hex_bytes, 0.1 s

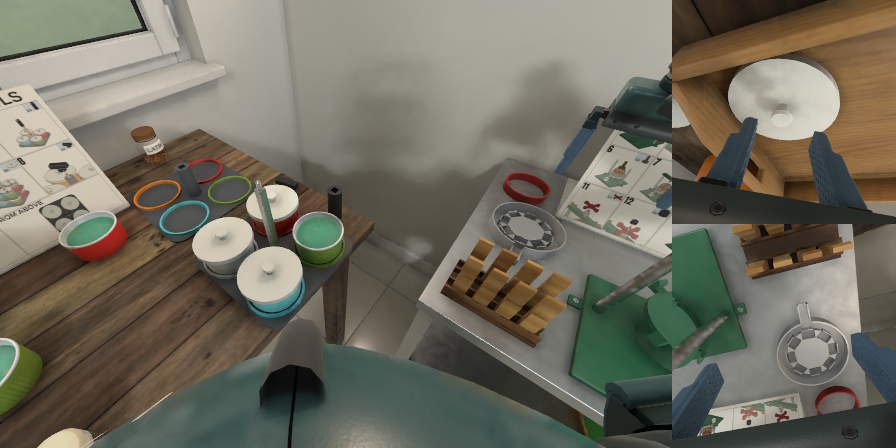R 390 244 306, 0 100 0, -78 0 62, 110. L -815 421 67, -39 91 -16, 39 0 -92, 45. Base. Camera 492, 0 74 67, 100 0 0

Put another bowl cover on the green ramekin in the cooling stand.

8008008008008008000008087FB87E800800800962800800800
